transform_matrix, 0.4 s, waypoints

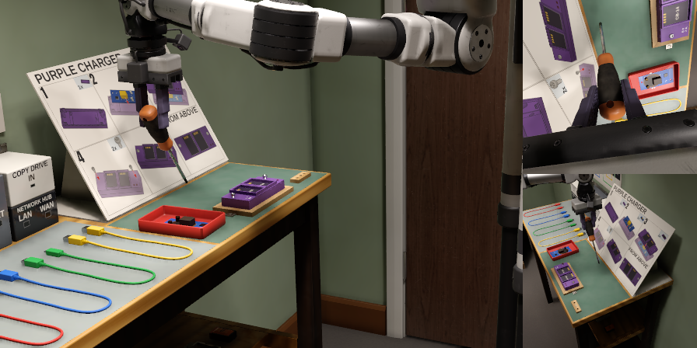R 774 26 165, 0 -1 -100, -94 33 0, 32. Camera 292 1515 518, 18 -94 -29, -98 -18 -5
matrix: -0.334 -0.943 0.000 0.774 -0.943 0.334 -0.006 0.026 0.006 -0.002 -1.000 0.165; gripper: 0.032

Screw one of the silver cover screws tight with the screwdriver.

matrix: -0.297 -0.943 0.151 0.748 -0.841 0.333 0.426 -0.047 -0.452 -0.001 -0.892 0.176; gripper: 0.029
